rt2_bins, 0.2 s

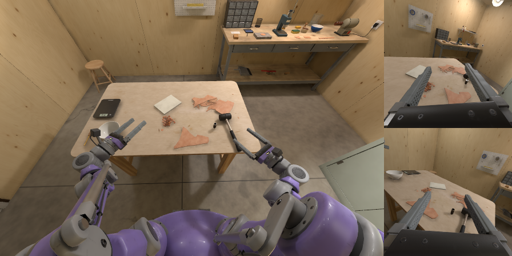R 350 -251 294, 83 54 -11, 55 -82 15, 80. L 408 241 344, 85 -52 -7, -47 -82 34, 80. Camera 27 -2 813, 59 -2 -81, -3 -100 0

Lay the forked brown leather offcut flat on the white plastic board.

0 130 130 125 126 130 132 0 128 128 128 128 128 128 0
